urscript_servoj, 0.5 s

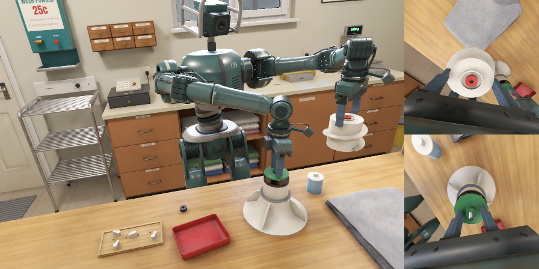R joints 99 1 -108 61 -73 80 -18, 534 18 1028, -1 -1 -100, 97 -26 0, 40. L joints 100 35 -82 68 92 -106 -124, 562 246 1170, 0 1 -100, 37 -93 -1, 93. Torso joints 468. Base. Camera 1155 -410 1508, -87 26 -43, 32 95 -7
servoj([1.7334, 0.0231, -1.8871, 1.0714, -1.2759, 1.3954, -0.3185]) # right
rq_move(162) # right
servoj([1.7531, 0.6050, -1.4300, 1.1832, 1.6116, -1.8551, -2.1669]) # left
rq_move(40) # left
set_torso([0.468])
set_base([0.000, 0.000, 0.0000])

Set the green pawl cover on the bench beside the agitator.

servoj([1.7304, 0.0221, -1.8882, 1.0687, -1.2779, 1.3930, -0.3198]) # right
rq_move(172) # right
servoj([1.7540, 0.6049, -1.4296, 1.1833, 1.6119, -1.8560, -2.1665]) # left
rq_move(59) # left
